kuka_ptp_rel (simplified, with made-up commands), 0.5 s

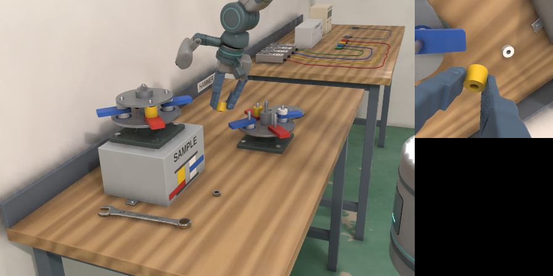R joints 12 34 101 3 27 46, 652 -123 124, 30 -4 -95, 83 50 24, 25. Torso joints 180. Camera 175 982 530, 39 -84 -39, -91 -40 -4

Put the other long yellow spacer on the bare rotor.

PTP_REL {A1 2.35, A2 -10.11, A3 17.90, A4 35.51, A5 -16.20, A6 -50.22}
GRIP(12.6)
